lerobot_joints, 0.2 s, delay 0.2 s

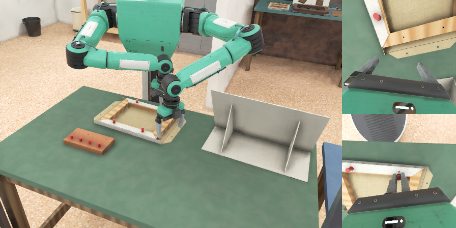R joints 81 2 -99 106 -102 84 -71, 385 119 59, 0 0 -100, 5 100 0, 12. L joints 97 36 -117 99 -89 66 -70, 594 178 59, 2 -1 -100, -75 66 -2, 110. Torso joints 640. Base. Camera 1605 290 784, -84 -9 -54, -13 99 3
{"right_j1.pos": 80.9, "right_j2.pos": 1.6, "right_j3.pos": -99.2, "right_j4.pos": 106.4, "right_j5.pos": -101.7, "right_j6.pos": 83.6, "right_j7.pos": -71.1, "right_grip.pos": 11, "left_j1.pos": 97.4, "left_j2.pos": 35.6, "left_j3.pos": -116.9, "left_j4.pos": 99.0, "left_j5.pos": -88.5, "left_j6.pos": 65.6, "left_j7.pos": -69.7, "left_grip.pos": 100, "t1.pos": 640.2, "forward.pos": 0.0, "left.pos": 0.0, "turn_left.pos": 0.0}

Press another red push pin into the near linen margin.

{"right_j1.pos": 80.5, "right_j2.pos": 1.5, "right_j3.pos": -99.5, "right_j4.pos": 106.2, "right_j5.pos": -102.1, "right_j6.pos": 83.3, "right_j7.pos": -71.1, "right_grip.pos": 0, "left_j1.pos": 97.4, "left_j2.pos": 35.6, "left_j3.pos": -116.9, "left_j4.pos": 99.0, "left_j5.pos": -88.5, "left_j6.pos": 65.6, "left_j7.pos": -69.7, "left_grip.pos": 100, "t1.pos": 640.2, "forward.pos": 0.0, "left.pos": 0.0, "turn_left.pos": 0.0}
